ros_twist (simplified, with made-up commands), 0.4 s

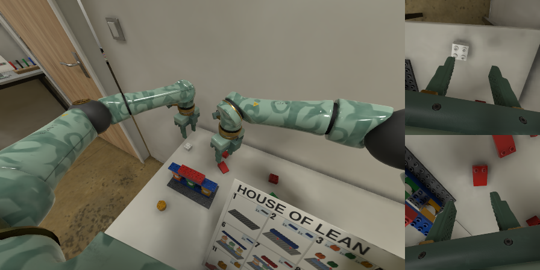R 488 46 882, 0 0 -100, 84 -54 0, 52. L 588 236 853, 1 0 -100, 94 -34 1, 52. Base. Camera 174 26 1302, 66 23 -71, 32 -95 0

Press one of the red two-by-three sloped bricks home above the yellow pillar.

right_twist: {linear: {x: 0.041, y: -0.001, z: -0.146}, angular: {x: -0.01, y: 0.00, z: -0.31}}
right_gripper: {position: 0.052}
left_twist: {linear: {x: 0.000, y: 0.000, z: 0.000}, angular: {x: 0.00, y: 0.00, z: 0.00}}
left_gripper: {position: 0.052}
cmd_vel: {linear: {x: 0.000, y: 0.000}, angular: {z: 0.000}}
